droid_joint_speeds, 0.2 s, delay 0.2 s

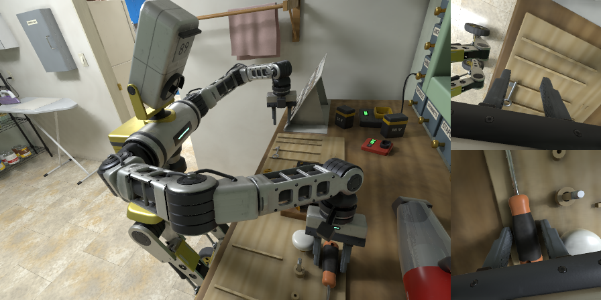R joints 103 26 -112 68 -84 90 -46, 551 -228 28, -2 -26 -96, -100 7 0, 43. L joints 111 69 -94 112 -77 101 -41, 384 312 111, 0 0 -100, 100 10 0, 45. Torso joints 373. Base. Camera 491 -573 539, -33 79 -52, 94 31 -14

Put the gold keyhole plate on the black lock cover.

[0.37, 0.30, 0.18, 0.36, 0.19, 0.29, 0.04, 0.61, -0.06, -0.51, 0.10, 0.23, 0.14, -0.14, 0.74, 0.59, 0.000, 0.000, 0.000, 0.00]
